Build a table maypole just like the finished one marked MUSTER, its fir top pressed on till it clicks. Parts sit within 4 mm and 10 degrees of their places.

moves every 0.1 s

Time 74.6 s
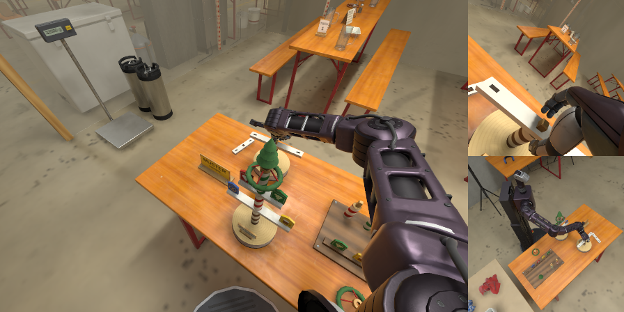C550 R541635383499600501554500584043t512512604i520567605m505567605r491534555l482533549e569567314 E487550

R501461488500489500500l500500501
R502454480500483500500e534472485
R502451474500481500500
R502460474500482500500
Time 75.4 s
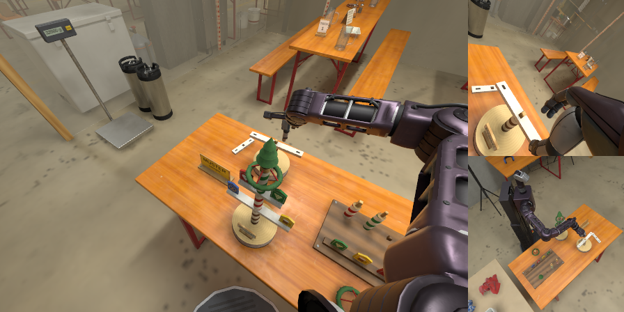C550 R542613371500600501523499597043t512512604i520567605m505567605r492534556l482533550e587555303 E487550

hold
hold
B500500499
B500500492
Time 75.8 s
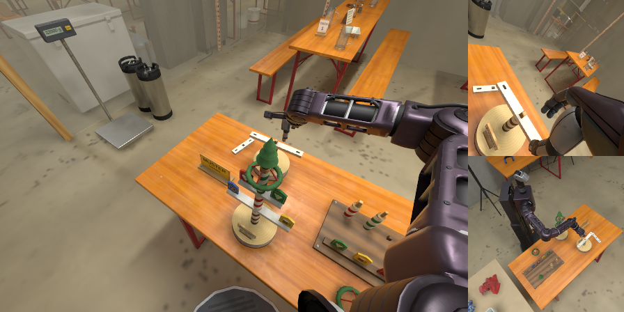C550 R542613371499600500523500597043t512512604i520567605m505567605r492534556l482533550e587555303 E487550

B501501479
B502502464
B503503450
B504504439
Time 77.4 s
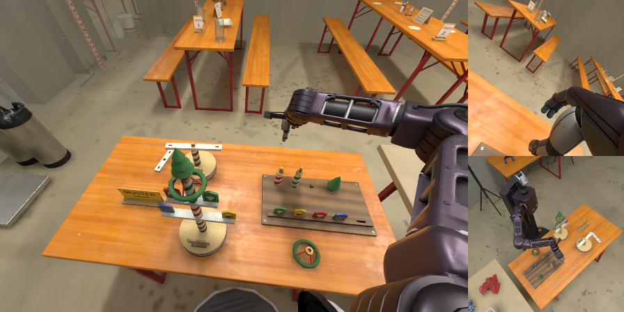C550 R542613371499600500523500597043t512512604i520567605m505567605r492534556l482533550e587555303 E487550

hold
hold
R500510492500495500500
R501522485500491500500
R502534478500486500500
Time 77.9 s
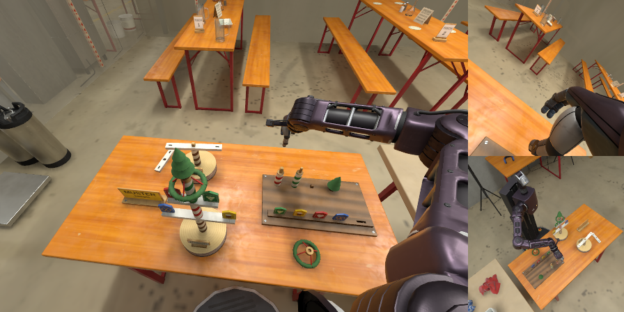C550 R543618367499600500515500599043t512512604i520567605m505567605r492534556l482533550e589556302 E487550

R503539476500484500500
R502542475500483499500
R502541478500484499500
R501534486500489500500
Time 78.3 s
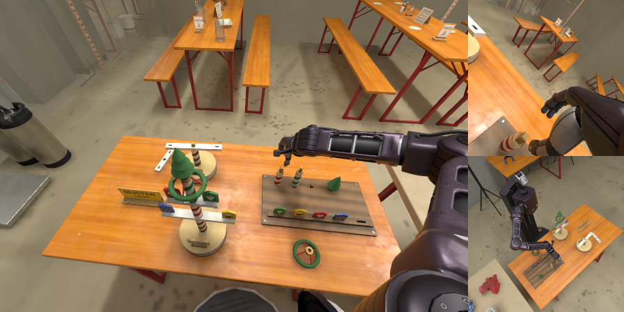C550 R543634359500600500493500600043t512512604i520567605m505567605r492534556l482533550e593562297 E487550

R500527493500494500500
R499515498e498502502
R499505499500499500500e499500501
Re500499500
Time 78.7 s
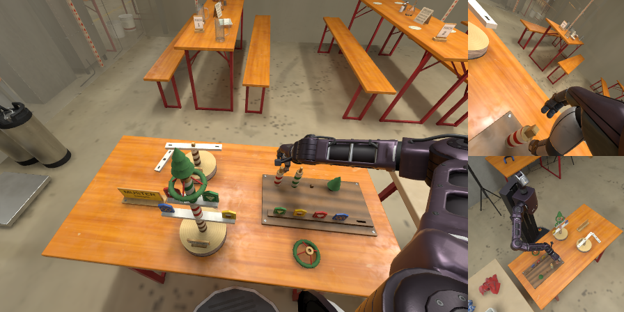C550 R544639358500600500490500599043t512512604i520567605m505567605r492534556l482533550e593564297 E487550

hold
hold
hold
R499512500
R499524500501501500500
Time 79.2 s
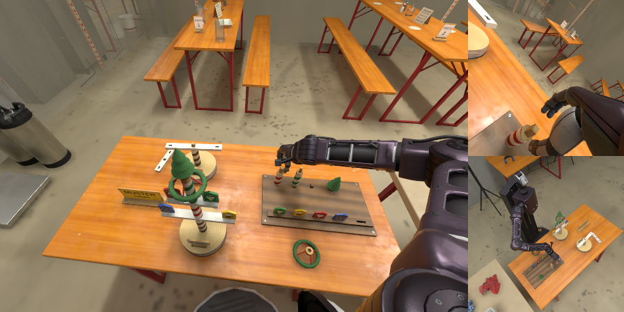C550 R544641358500600500490500599043t512512604i520567605m505567605r492534556l482533550e592565297 E487550

R499532500
R500530500
R500525499
R499518499
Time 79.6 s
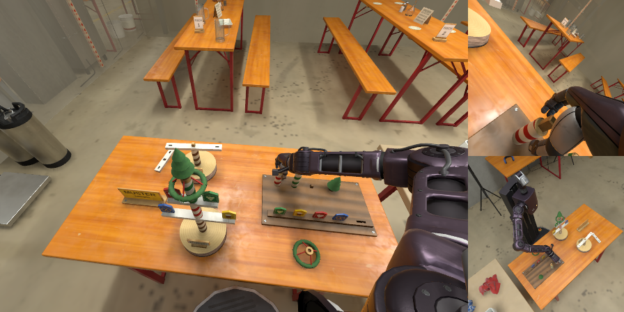C550 R544653358500600500491500600043t512512604i520567605m505567605r492534556l482533550e589571298 E487550

R499509499
hold
hold
Rt500506500i500494500m500494500
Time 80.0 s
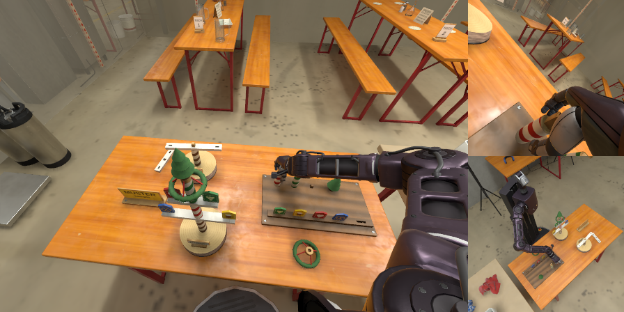C550 R544655358500600500491500600043t512512604i520566605m505567605r492534556l482533550e588573299 E487550

Rt500512500i500488500m500488500
Rt500512500i500488500m500488500
Rt500502500i500498500m500499500
Rt501507498i500497499m500496498r500500499l500500499
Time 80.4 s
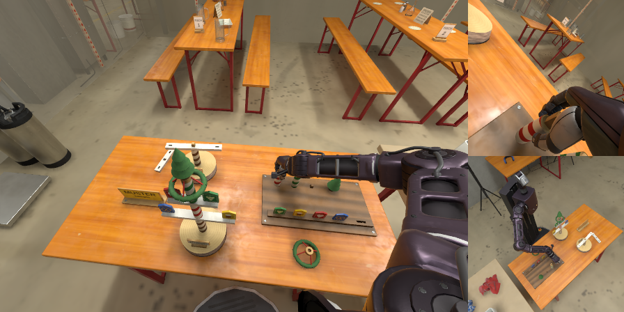C550 R544655358500600500491500600024t512521604i520557605m505558605r492534555l482533550e588573299 E487550

Rt502519494i499492497m499491496r500500497l500500498
Rt503530488i498485495m499484494l501500498
Ri498485495l501501498
Ri498485495r500500498l501501498
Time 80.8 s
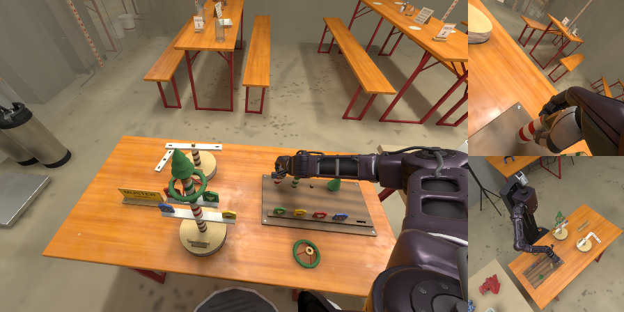C550 R544655358500600500491500600018t513525603i520555605m505555605r492534553l482533547e588573299 E487550

Rt503527488i498485495m500485494r500500498
Rr500500498l500500498
Rr500500498l500500498
hold
Rr500500498l500500498
R500497499
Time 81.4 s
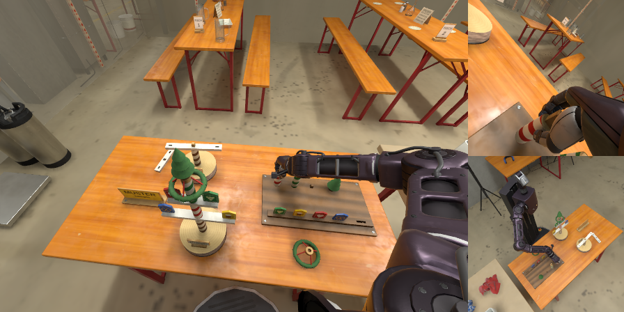C550 R544655358500600500491500600017t513525603i520555605m505555605r492534550l482534544e588573299 E487550

R500493499
R500487499499500501500t502526489r500501499l500501499e504490500
R499481499e505486500
R500482499
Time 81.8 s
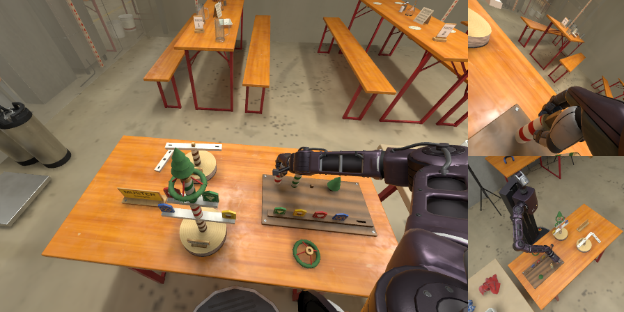C550 R544651358499600500491500600017t513525604i520555605m505555605r492535548l482534543e590569299 E487550

R499489499
Rt502525490i498486496m499486494r500501499l500501500
R499499500
Rt502524490i498487496m500487494
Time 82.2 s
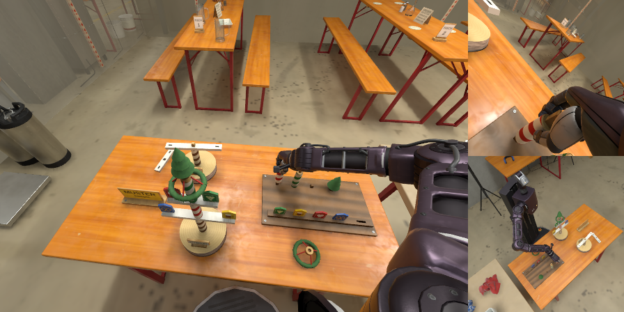C550 R544648358499600500491500600017t513525604i520555605m504555605r492535547l482535543e590568298 E487550

Rt502523491
Rt501522492i499488496m500488495
Rt501521492i499489496m500489495
R500500499
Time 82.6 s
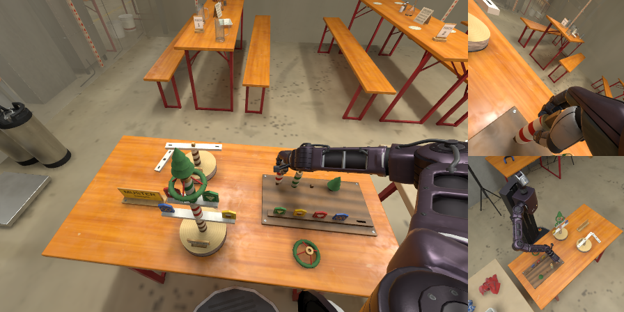C550 R544648358499600500491500600018t512524604i520554605m505555605r492536547l482535543e590568298 E487550

Rt502520493i498490497m500490496
hold
Rt502522492i498489496m499488495
hold
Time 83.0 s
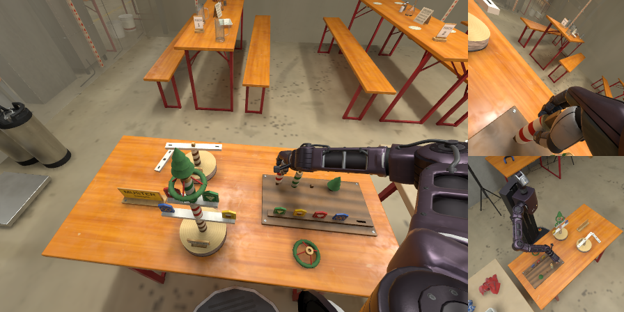C550 R544648358499600500491500600018t512524604i520554605m505555605r492536547l482535543e591568298 E487550

R498497499
R493485499t503523491
R485472499t503524491
R472465499501499499500t503524490i498488496
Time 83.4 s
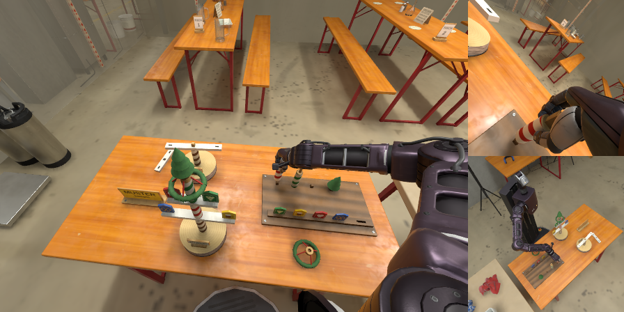C550 R541643358499600500491500600018t512524604i521554605m505555605r492536547l482535543e591566298 E487550

R459466498m499487495
R450470498
R446475498e472494524
R444478499e466495526
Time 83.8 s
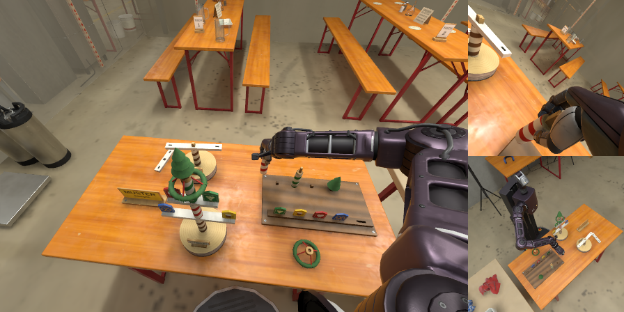C550 R524631358500600500490500599017t512525604i521554605m504555605r492536547l482535543e584564305 E487550

R444480500500499501500e463495525
R445481504e461497523
R446480507e458494522
R446479511
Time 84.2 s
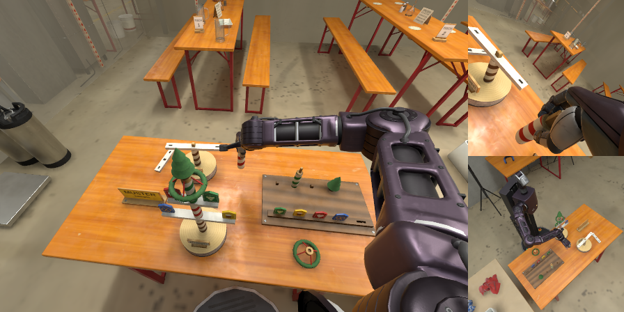C550 R503624359499600500489500599017t512525604i521554605m504555605r492536547l482535543e568562315 E487550

R446480514501499500500t504523491i497488496
R447480519
R449480521
R451480524
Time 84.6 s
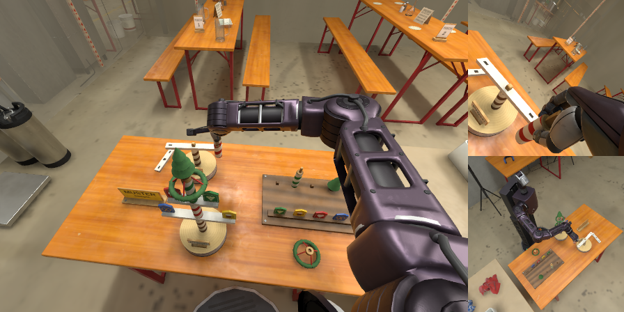C550 R483616367499600500488500599017t514525604i520554605m504555605r492536547l482535543e550559321 E487550

R452480525t501522491m501489495e446491505
R451482527
R454487525
R467501518502499500500
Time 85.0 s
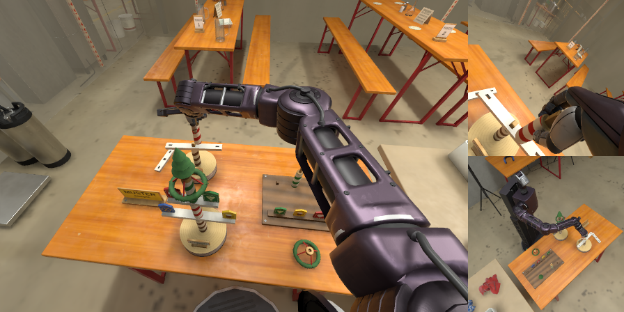C550 R464610377499600500488500599018t513524604i520554605m505555605r492536547l482535543e528557321 E487550

R482513510
R494513504
hold
hold
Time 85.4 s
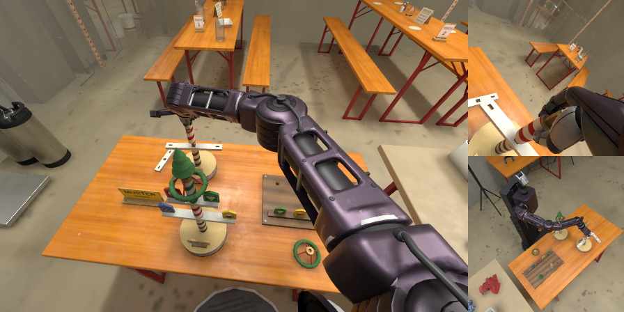C550 R460613380499600501487499599018t513524604i520554605m505555605r492536547l482535543e521560320 E487550

hold
R501501499
R502503499500499500500
R503505500500498500500
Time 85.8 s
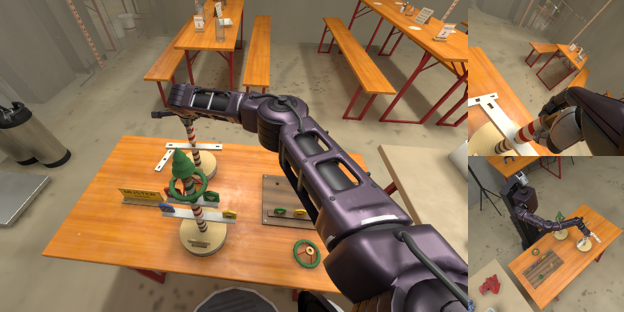C550 R460614380499600502487498599018t513524604i520554605m505555605r492536547l482535543e521560320 E487550

R502505500
R501505499
R499504499
R499504499
